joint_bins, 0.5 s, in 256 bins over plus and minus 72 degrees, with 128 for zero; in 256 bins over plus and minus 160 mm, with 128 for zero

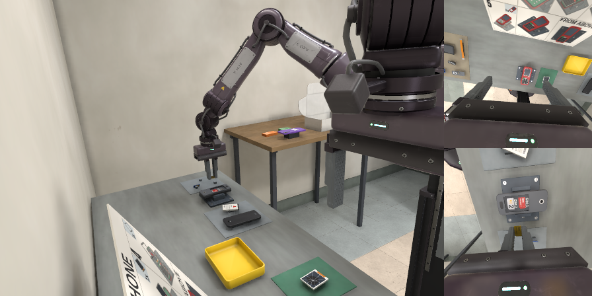R joints -30 138 -36 96 -12 34 -143, 359 -592 69, 0 0 -100, 99 -10 0, 15. L joints 133 19 -120 82 -84 41 145, 528 122 293, 0 0 -100, 0 -100 0, 110. Torso joints 731. Base. Camera 810 267 466, -48 -83 -29, -85 52 -7

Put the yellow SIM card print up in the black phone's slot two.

139 124 138 142 109 118 127 32 128 128 128 128 128 128 128 255 128 128 128 128
